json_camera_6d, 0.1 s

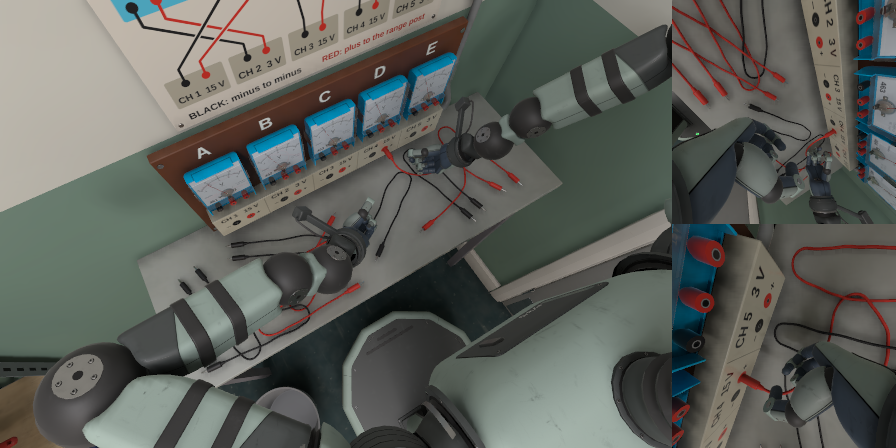R 165 -151 807, -94 2 34, 34 14 93, 11, tips 15 23 90, 15 56 91, 5 37 62, -8 34 56. L 65 -37 656, 53 -76 37, 7 -40 -92, 11, tips 14 -23 90, 15 -56 91, 5 -36 63, -9 -34 55. Base. Camera 762, -1 -38 -93
{"right": {"position": [0.165, -0.151, 0.807], "rotation": [0.030, -0.989, 0.143, 0.336, 0.144, 0.931], "gripper": 0.011, "thumb": [0.015, 0.023, 0.090], "index": [0.015, 0.056, 0.091], "middle": [0.005, 0.037, 0.062], "ring": [-0.008, 0.034, 0.056]}, "left": {"position": [0.065, -0.037, 0.656], "rotation": [-0.843, -0.513, 0.161, 0.066, -0.396, -0.916], "gripper": 0.011, "thumb": [0.014, -0.023, 0.090], "index": [0.015, -0.056, 0.091], "middle": [0.005, -0.036, 0.063], "ring": [-0.009, -0.034, 0.055]}, "base": [0.000, 0.000, 0.000]}

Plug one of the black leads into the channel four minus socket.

{"right": {"position": [0.187, -0.142, 0.801], "rotation": [-0.161, -0.983, 0.087, 0.337, 0.028, 0.941], "gripper": 0.011, "thumb": [0.014, 0.022, 0.090], "index": [0.015, 0.056, 0.091], "middle": [0.005, 0.037, 0.062], "ring": [-0.009, 0.034, 0.056]}, "left": {"position": [0.065, -0.037, 0.656], "rotation": [-0.843, -0.513, 0.161, 0.066, -0.396, -0.916], "gripper": 0.011, "thumb": [0.014, -0.023, 0.090], "index": [0.014, -0.056, 0.091], "middle": [0.005, -0.036, 0.063], "ring": [-0.009, -0.034, 0.056]}, "base": [0.000, 0.000, 0.000]}
